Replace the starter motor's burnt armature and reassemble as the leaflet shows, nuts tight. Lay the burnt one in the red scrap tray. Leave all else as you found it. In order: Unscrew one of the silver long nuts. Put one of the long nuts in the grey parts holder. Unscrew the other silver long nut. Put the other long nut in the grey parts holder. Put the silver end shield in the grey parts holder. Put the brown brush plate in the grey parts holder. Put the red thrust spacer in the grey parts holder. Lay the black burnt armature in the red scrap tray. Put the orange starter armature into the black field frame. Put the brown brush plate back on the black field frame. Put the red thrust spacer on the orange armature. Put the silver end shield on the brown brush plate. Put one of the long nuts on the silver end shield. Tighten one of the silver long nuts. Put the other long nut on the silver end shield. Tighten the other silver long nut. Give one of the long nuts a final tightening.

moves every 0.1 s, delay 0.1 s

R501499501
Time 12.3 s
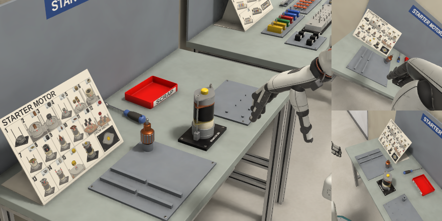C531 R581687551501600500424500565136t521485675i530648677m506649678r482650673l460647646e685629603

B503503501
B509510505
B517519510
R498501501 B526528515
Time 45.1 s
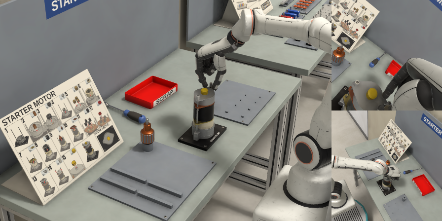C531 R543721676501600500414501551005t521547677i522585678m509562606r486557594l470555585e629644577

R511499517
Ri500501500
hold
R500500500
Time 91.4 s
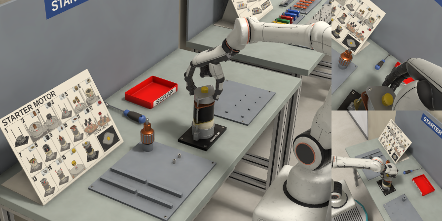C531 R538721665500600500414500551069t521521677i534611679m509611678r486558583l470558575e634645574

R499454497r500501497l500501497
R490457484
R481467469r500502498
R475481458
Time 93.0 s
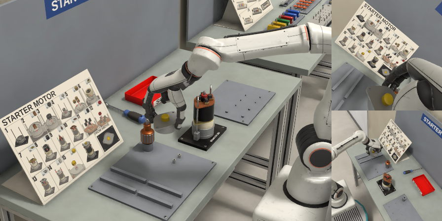C531 R502723604501600501414500552069t521521677i534611679m509611678r485561579l469559572e634643589

R496553492
R499554497
R501552500
R502550501
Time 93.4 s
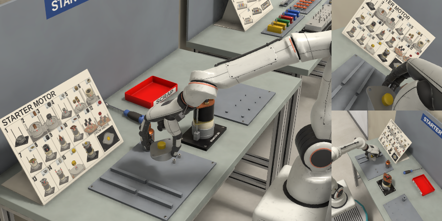C531 R500746602501600501414501551069t521521677i534611679m509611678r485561579l469559572e626643589

R502547502
R502534502
R502523502t501512499i500494499m500494499
R502511502t500504500i500498500m500498500
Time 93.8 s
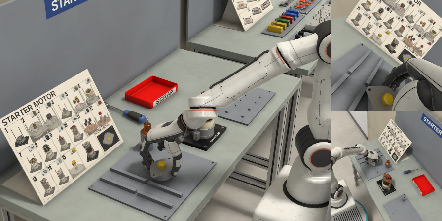C531 R500763602501600500414500551069t521521677i534611679m509611678r485561579l469559572e618643589

Rt500499500i500501500m500501500
Rt500499500
Rt500498500i499502500m500502500
Rt500498500i500502500m500502500
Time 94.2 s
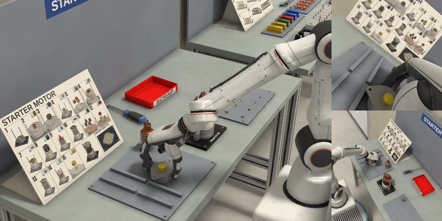C531 R500763602500600500414500552073t521519677i534613679m509613678r485561579l469559572e618643589

Rt500495500i500507500m500506500r500499502l500499502
Rt500492500i500510500m500509500
Ri500507500m500507500r500497509l501497507
Rt500496500r500498506l501499504
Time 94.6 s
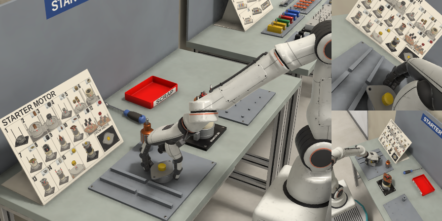C531 R500763602500600500414500552089t521512677i534622679m509621678r486559583l469558575e618643589

Rr501496506l501498507
Rr501498505l501499506
hold
Rr500500503
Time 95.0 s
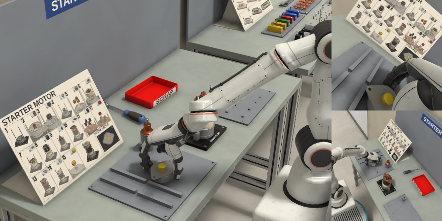C531 R500763602500600500414500552090t521510677i534622679m509622678r487556591l470556583e618643589

Rr499501502
Rr499501502l500500501
hold
Rr500501501
R501499501
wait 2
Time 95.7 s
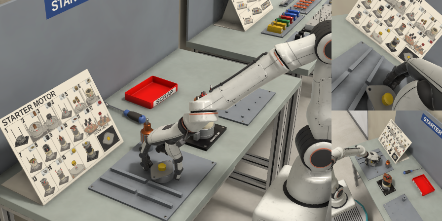C531 R500763602500600500414500552090t521510677i534622679m509622678r486557593l469556585e618643589

hold
R501489500i500502500
R501477500t500504500i500500499m500498500r500500499l501500499
R501464501t500501500r500500501l501500500
R501457502t500499500i500501500m500499500
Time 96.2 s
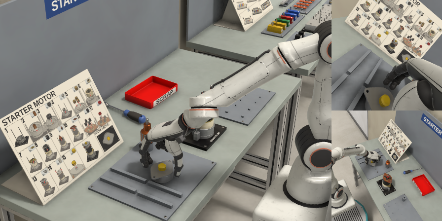C531 R501757602500600500414500552089t521512677i534622678m509621678r486557593l470556584e623643589

R503452504t500506499i500498500m500496499r500500499l500500499
R505450508t500501500m500499500r499500500l500499500
R509452514t500504500i500496500m500498500r500500499l500500499
R513455520t500498500i500499500m500502500r500500501l500500501
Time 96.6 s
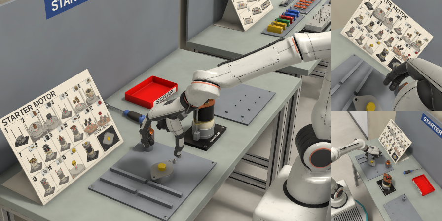C531 R502736604499600500414499552084t521515677i534621678m509619678r486557593l470555584e634643589

R518460528
R521468533t500498500
R524476538
R526483541
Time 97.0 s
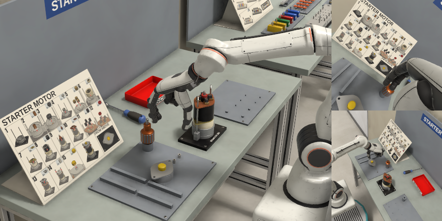C531 R509721615500600500414500551085t521513676i534620678m509620678r486557594l469555585e641645586

R528490544
R528496543
R529499545
R528499544
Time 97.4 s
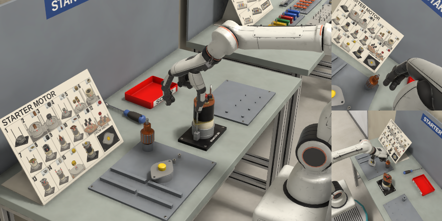C531 R522716635499600499414500551086t521513677i534620678m509620678r486557594l469555585e645647576

R528500544
R528500543
R527500542
R525500539
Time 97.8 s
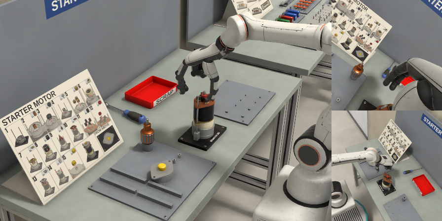C531 R534716654499600499414500551086t521513677i534620678m509620678r486557594l469555585e639646571

R520501530
R515501522
R508500512
hold
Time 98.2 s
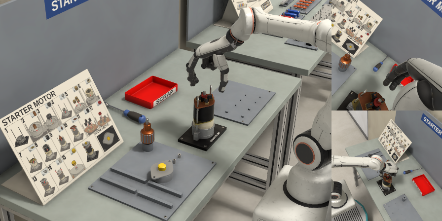C531 R542716666499600500414500551086t521513677i534620678m509620678r486557594l469555585e635645572

hold
hold
hold
hold
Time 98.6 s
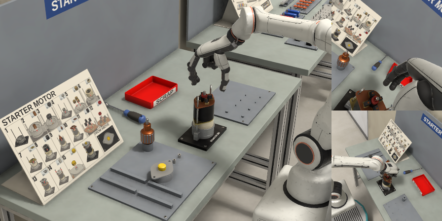C531 R542716666500600500414500551086t521513677i534620678m509620678r486557594l469555585e635645572

hold
R499500499
hold
hold
hold
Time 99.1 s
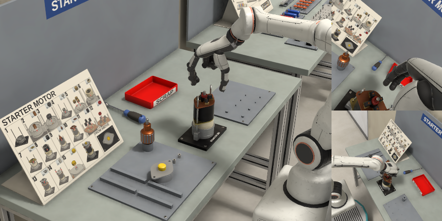C531 R542716666500600500414500551086t521513677i534620678m509620678r486557594l469555585e635645572

R497508499
R493518498
R492524498
R495526498
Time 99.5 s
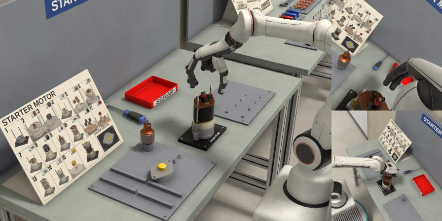C531 R540721666500600500414500551086t521513677i534620678m509620678r486557594l469555585e634645574

R498524499
R500521499
R501512500
R500503500
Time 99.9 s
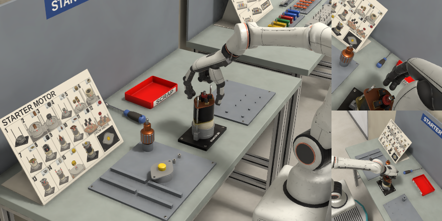C531 R539731665500600500414500551086t521513677i534620678m509620678r486557594l469555585e633644575

hold
Rt500503500i500497500m500497500
Rt500505500i500495500m500495500
Rt500505500i500495500
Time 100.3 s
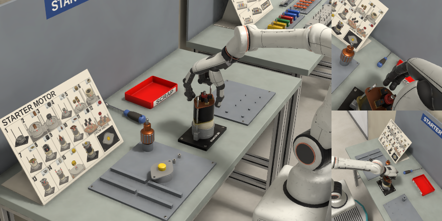C531 R538732665500600500414500551083t521514677i534618678m509619678r486557594l469555585e633644575

Rt500505500i500495500m500495500
Rt500504500i500495500m500495500
Rt500504500i500495500m500495500
Rt500499500i500495500m501500500
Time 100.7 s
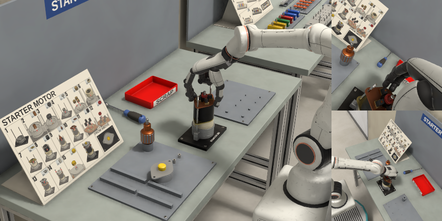C531 R538732665500600500414500551072t521519677i534612678m509613678r486557594l469555585e633644575

Rt500502500i500499500m500499500l501500499
Rt500506500i500498500m500498500r500500497l501500497
Rt500511499i499497499m500495499r500500496l501501496
Rr500500496
Rt500511499i499494500m500494499r500500496l501501496
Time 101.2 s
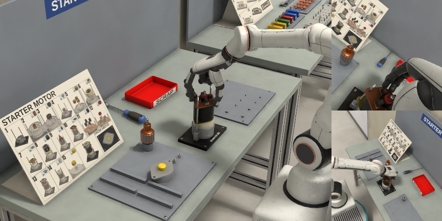C531 R538732665500600500414500551070t521521677i533612678m509612678r486557590l470556581e633644575

Ri500494500r500500496
Rr500501496l501501497
Rt501510499r500501496l500501497
R501499500
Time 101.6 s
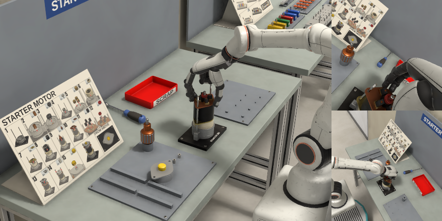C531 R538731665500600500414500551070t521521677i534611678m509612678r486557586l470558577e633644575

R501494500r500501496l500501497
R501489500
R500485500r499501497l500501497
R500485500r499501498
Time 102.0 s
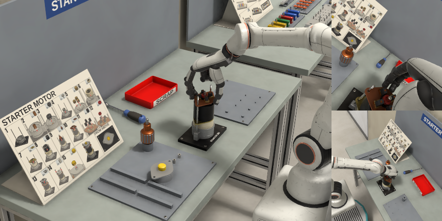C531 R538728665500600500414500551070t522521677i534611678m509612678r486558582l470559574e634645574

R500485500
R500485500r500502498
R500484500
R501485500
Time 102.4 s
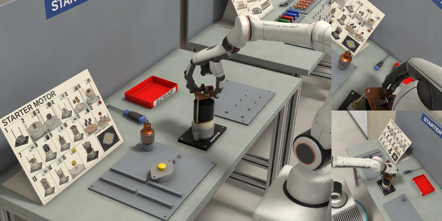C531 R538721665500600500414500551070t522521677i534611678m509612678r486560580l469559573e634645573

R501482500
R500479498
R496476491
R491475480
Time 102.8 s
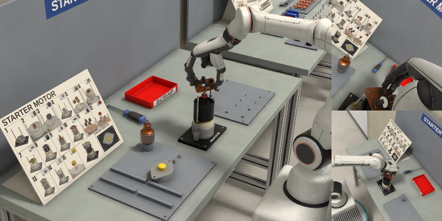C531 R538712663500600500414500551070t522521677i534611678m509612678r486560580l469559573e636645572

R485482467
R481492458
R480497454
R480499452
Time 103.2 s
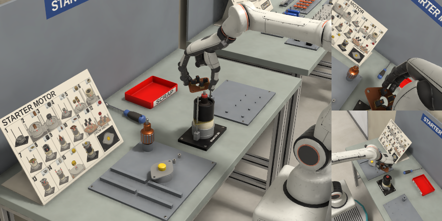C531 R530707646500600501414500552070t522521677i534611678m509612678r486560580l469559573e644647573

R480500453
R479500453
R479500453
R479500453
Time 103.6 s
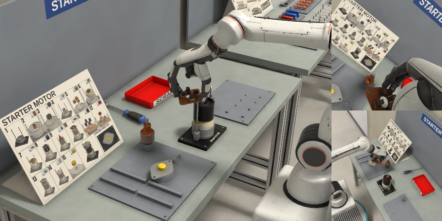C531 R522707628500600501414500552070t522521677i534611678m509612678r486560580l469559573e649648578

R479500452
R480500453
R480503453
R480507454
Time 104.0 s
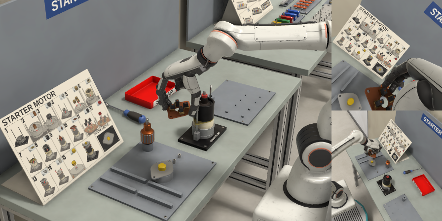C531 R512708604500600501415500552070t522521677i534611678m509612678r486560580l469559573e646646589

R481512455
R482519458
R484527463
R486534467
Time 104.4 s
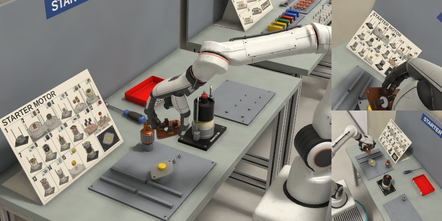C531 R503716586501600501414500552070t522521677i534611678m509612678r486560580l469559573e635644592

R489542474
R492547481
R496548489
R499550494
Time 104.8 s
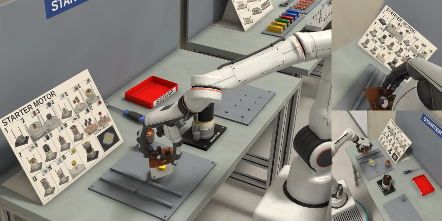C531 R499736576501600501414500552070t522521677i534611678m509612678r486560580l469559573e625643590

R500549499
R501546501
R502539502
R502532503
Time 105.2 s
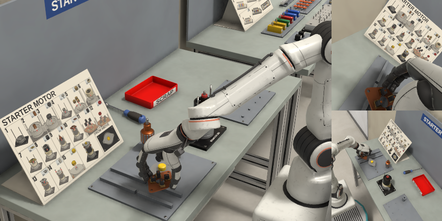C531 R499756575501600501414500552070t522521677i534611678m509612678r486560580l469559573e617643588

R502524503
R501516502t500508499i499496499m500496499
R501508502t500503500i500499500m500499500
Rt500499500i500501500m500501500
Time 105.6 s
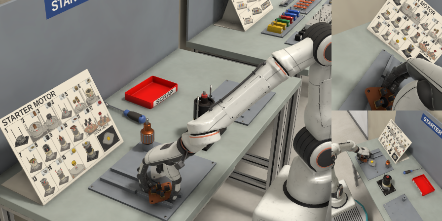C531 R499764575500600500414500551070t522520677i534611678m509612678r486560580l469559573e613643587

Rt500499500i500502500m500502500
Rt500499500i500502500m500502500
R501500501t500498500i500503500m500503500
Rt500495500i500506500m500506500r500499502l500499502
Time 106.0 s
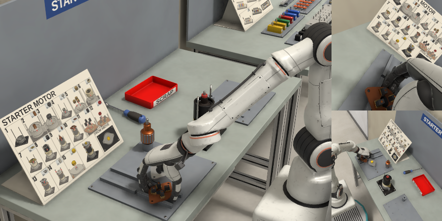C531 R499764576500600500414500552074t522518677i534613678m509614678r486560580l469559573e613643587

Rt500493500i500508500m500507500r500496504l500498505
Rt500495500r500498508l500498504
Rr500499506l501498508
Rr500500505
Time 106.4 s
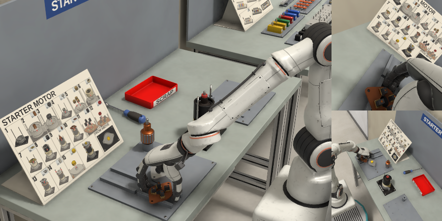C531 R499764576500600500414500552087t522512677i534621678m509621678r486557586l469557577e613643587

Rr500500503l501499506
Rr500500503
Rr500500503
Rr500500503
Rr500500503
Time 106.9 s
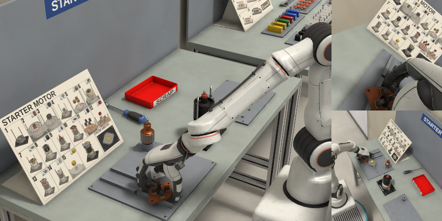C531 R499764576500600500414500552088t522512677i534621678m509621678r486557593l470556584e613643587

hold
R501499501
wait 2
R501488501
R501476501t500503500i500497500m500497500
R501463501t500508500i500491500m500492500
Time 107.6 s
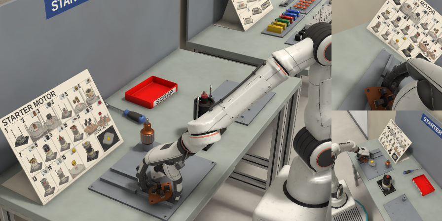C531 R499761576500600500414500552088t522512677i534621678m509621678r486557594l470556584e616643588

R501456502t500512500i500488500m500488500
R503451505t500511500i500488500m500488500
R505450510t500510500i500488500m500488500
R507450516t500509500i500488500m500488500
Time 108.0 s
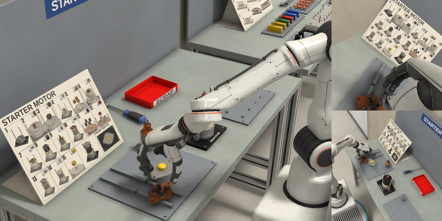C531 R500741577500600500414500552063t522524677i534608678m509608678r486557594l470556584e626643590

R510453522t500509500i500488500m500488500
R514460529t499510500i500494500m500494500
R517468535t499510500i500495500m500495500
R519475541t500501500m500498500
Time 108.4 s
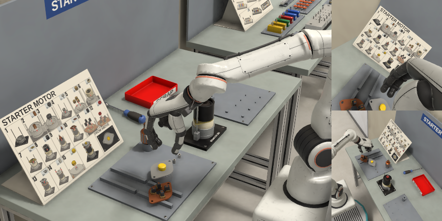C531 R505723587500600500414500551039t521535677i534595678m509595678r486557594l470556584e639644591

R521482545t501503499i499494499m500495499r500500497l501500498
R522489547t500503500i500498500m500498500r499500500l500500501
R522494548t500505500i500499500m500499500l501500500
R522498547t499500500r500500502l500500501
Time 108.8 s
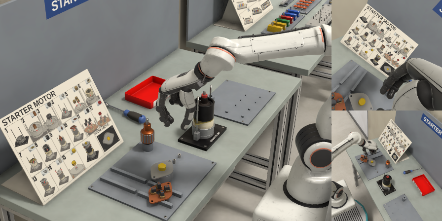C531 R514716607500600499414500551031t522540677i534591678m509592678r486557593l470556584e649647586

R522499548t500501500
R523500548
R523500548t500501500
R522499547
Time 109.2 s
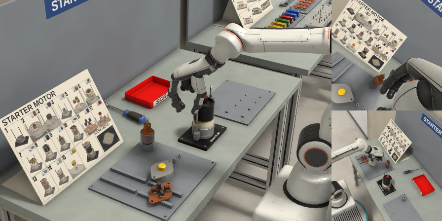C531 R524715627500600499414500551029t521541677i534591678m509592678r486557594l470555584e650648576

R522500547
R523500548
R523500548
R521500545
